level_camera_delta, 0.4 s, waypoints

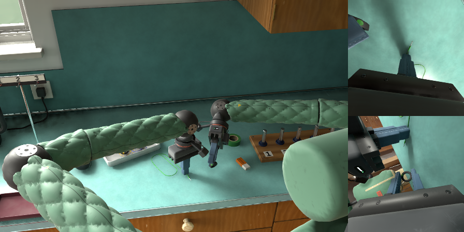R 120 841 950, -25 51 -83, 16 86 48, 28. L 26 877 945, 0 100 -1, -85 0 -53, 0. Camera 889, -1 56 83, 100 2 0

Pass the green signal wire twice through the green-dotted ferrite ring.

R501500500500500500472 L516498504501485501510
